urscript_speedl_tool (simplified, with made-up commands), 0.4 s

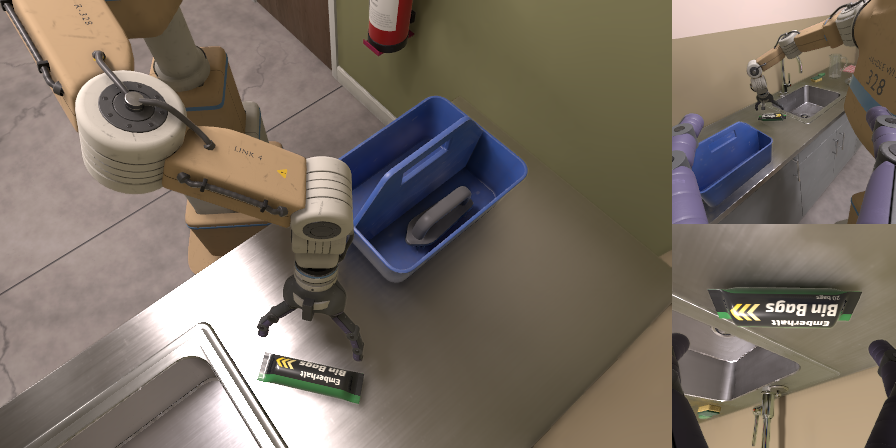R -62 681 120, -10 88 -45, 97 -1 -24, 126, tips 0 -82 140, 0 76 143. L -96 272 894, -12 7 -99, -99 6 12, 126, tips 0 75 146, 0 -74 147. Camera 793, -3 90 44, 100 3 0

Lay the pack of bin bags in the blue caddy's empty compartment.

right: speedl(in_tool([-0.005, 0.000, 0.011, -0.01, -0.05, -0.04]), a=5)
right: rq_move(0)
right: set_thumb([0.000, 0.000, 0.000])
right: set_index([0.000, 0.000, 0.000])
left: speedl(in_tool([0.000, 0.000, 0.000, 0.00, 0.00, 0.00]), a=5)
left: rq_move(0)
left: set_thumb([0.000, 0.000, 0.000])
left: set_index([0.000, 0.000, 0.000])
